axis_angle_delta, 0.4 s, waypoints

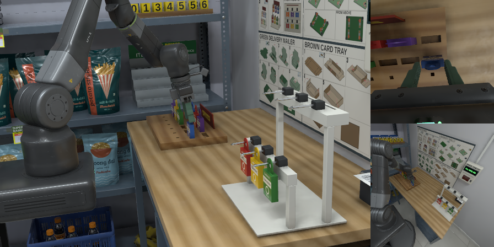R 516 269 98, 17 0 -98, -1 -100 0, 48. Base. Camera 200 -1248 504, 19 95 -27, 98 -21 -6

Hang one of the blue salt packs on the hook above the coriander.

position: 0.0 -0.1 -0.6; rotation: -0.07 0.05 1.00 0.2
